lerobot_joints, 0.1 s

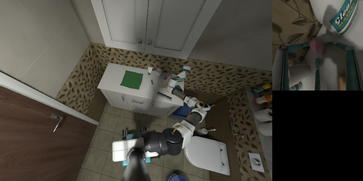R joints 52 60 -82 84 18 -41 -97, 732 -511 877, 69 -25 -68, -64 23 -74, 75, tips 0 -44 199, 38 22 199, -38 22 199. Torso joints 440. Base. Head -7 63. Camera 43 -19 1946, 45 -5 -89, -11 -99 -1
{"j1.pos": 52.4, "j2.pos": 60.4, "j3.pos": -82.4, "j4.pos": 83.9, "j5.pos": 17.6, "j6.pos": -40.6, "j7.pos": -97.0, "grip.pos": 43, "thumb_x.pos": 0.0, "thumb_y.pos": -44.1, "thumb_z.pos": 199.4, "index_x.pos": 38.3, "index_y.pos": 22.1, "index_z.pos": 199.3, "middle_x.pos": -37.7, "middle_y.pos": 21.8, "middle_z.pos": 199.1, "t1.pos": 440.4, "forward.pos": 0.0, "left.pos": 0.0, "turn_left.pos": 0.0, "pan.pos": -6.5, "tilt.pos": 62.9}

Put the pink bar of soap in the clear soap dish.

{"j1.pos": 53.8, "j2.pos": 57.1, "j3.pos": -82.6, "j4.pos": 77.3, "j5.pos": 19.2, "j6.pos": -37.9, "j7.pos": -99.3, "grip.pos": 43, "thumb_x.pos": 0.0, "thumb_y.pos": -44.4, "thumb_z.pos": 199.4, "index_x.pos": 38.8, "index_y.pos": 22.1, "index_z.pos": 199.3, "middle_x.pos": -38.1, "middle_y.pos": 21.9, "middle_z.pos": 199.2, "t1.pos": 440.5, "forward.pos": -0.1, "left.pos": 0.0, "turn_left.pos": 0.0, "pan.pos": -6.5, "tilt.pos": 62.9}
